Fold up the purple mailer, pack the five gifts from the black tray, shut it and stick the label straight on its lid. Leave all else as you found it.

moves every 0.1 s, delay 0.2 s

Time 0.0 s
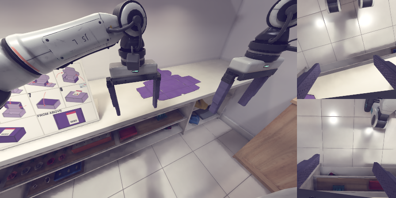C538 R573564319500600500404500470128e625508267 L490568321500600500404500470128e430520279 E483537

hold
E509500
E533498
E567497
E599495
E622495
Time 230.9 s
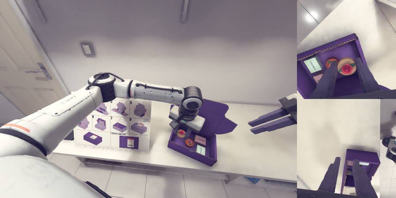C538 R614595318460590519456499410030e621548235 L543620323509599513421499562043e462549325 E526538

L500530500e500515497
L500518500500500500514
L500507499500500500508
hold
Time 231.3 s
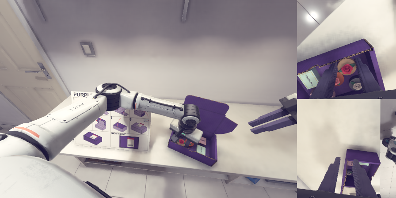C538 R614595318460590519456499410030e621548234 L544636321510599512421500562043e465557323 E526538

L500500500
hold
hold
hold
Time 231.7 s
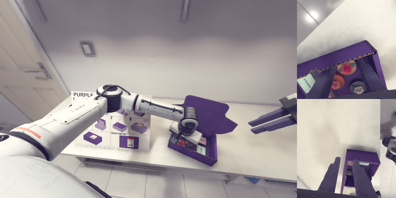C538 R614595318460590519456499410030e621548235 L545638321510599512421500562057e465558323 E526538

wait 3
R493500502500499500500 L500485500
R486500504 L500469500
R490500503 L500458500
R497500501 L499454502500502500496
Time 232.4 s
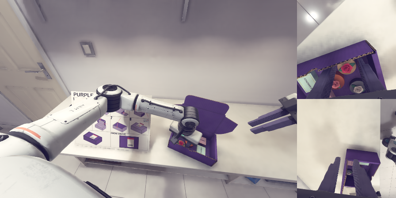C538 R613595319460590518456499410030e621548235 L544635321510599512421500562051e464556323 E526538

L495458508499512503500
L490465515498522506492e497477503
L488469520498527508500e497477502
L488469521498529508489
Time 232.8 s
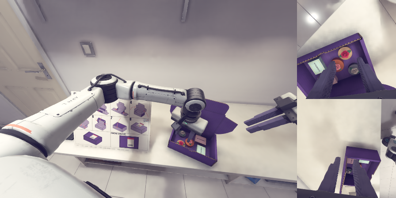C538 R610595319460590518456499410030e620549235 L543616323509599511427499568051e463548325 E526538

L488469520498529508500
L487470521498529508496
L487471521498529508500
L488472522498529508500
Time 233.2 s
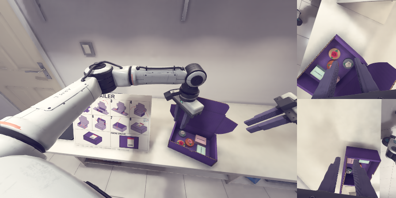C538 R610595319460590518456499410030e620549235 L538602332501600506462495592039e462538326 E526538

L491478527499530508500
L495486534499530507495
L498491539499529507500
L499494538499527507500
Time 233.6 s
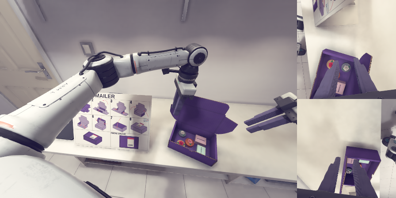C538 R610595319460590518456499410030e621549235 L533590342492600504507497600035e466532324 E526538

L500497524500517505500
hold
hold
L500500501
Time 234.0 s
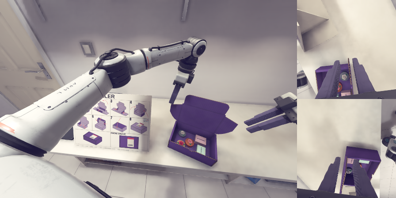C538 R610595319460590518456499410030e620549235 L532587356484599505543502590030e476530320 E526538

R499501501500499500495 L501502501500500500495
R492508504 L504513498e500503499
R484517507500500500490 L507525496500500500490
R480521509 L509529496
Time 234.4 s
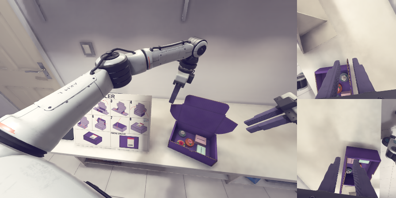C538 R610595320460590518457499410030e620549235 L532587357484598506543502590030e476530320 E526538

R482519508 L509527496
R489511504 L505516497
L501505499
hold
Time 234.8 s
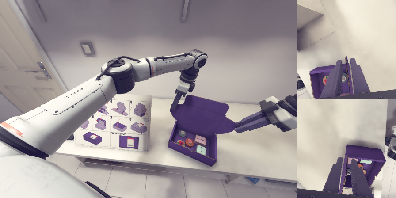C538 R602603323460590518457499410020e619553237 L536599355483598506543502590020e479535319 E526538

R500499500500500500480 L500500500500500499480
hold
hold
R500500500
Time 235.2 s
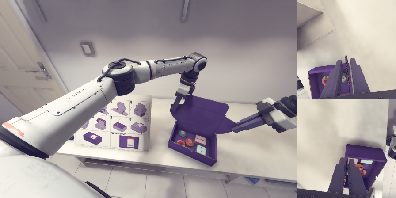C538 R601604323460590518457499410003e618553237 L536600355484599506543501590020e478536320 E526538

hold
hold
hold
hold
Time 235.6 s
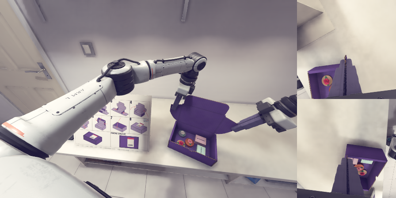C538 R601604323460590518457499410002e618553237 L536600355484599506543501590002e478536320 E526538

R498500497500507500500 L499499498500494501500
R497500494500514500500 L498499495500486501500
R495500492500518500500 L498500493500481501500
R493500492500521500500e511501475 L498500492500479501500
R491500492500523500500e510499476 L498500492500476501500
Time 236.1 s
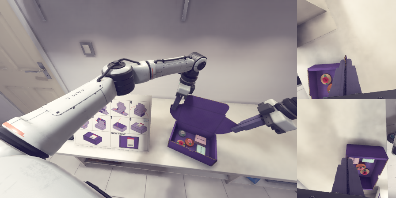C538 R601604322462590522447499415002e621554233 L536600354484599505534501594002e478536320 E526538

R490500491499525500500e508499478 L499499491500474501500
R489500492499527500500e506499483 L501499490499473501500
R488500493499528500500 L502500489499471501500
R487500495499529500500 L502500489500470501500
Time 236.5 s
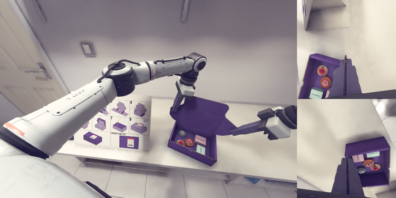C538 R597604318473590534420499439002e625555222 L535600351483599499498501600002e478537320 E526538

R486500496500529500500 L503499490500470501500e500499499
R485500498500529500500 L505499491500471501500e500498498
R486500499500529500500 L505500491500471500500
R486501500501528499500 L506501491501472499500
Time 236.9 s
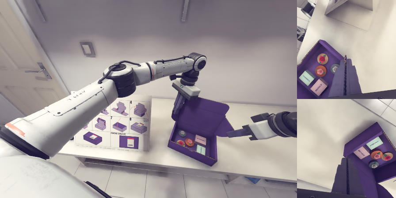C538 R592604316491590542402499480002e626555219 L536600346484598492455500589002e479537319 E526538

R486502500503526499500 L505501491503473498500
R486505498507524498500 L504502489506475496500
R486507496510521496500 L502504488509478493500
R487509495513518496500 L500506487511481491500e466501512
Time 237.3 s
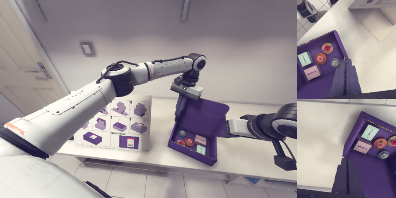C538 R585604315511589545403501524002e623556227 L539600342490599489422499562002e476538321 E526538

R490510495515515496500e495511505 L500507488512484490500e469500509
R493511494515509495500e494517500 L498508489513491491500e472501507
R495513493515503493500e497522491 L495510489514497492500
R497514492515499492500 L494511490515501493500
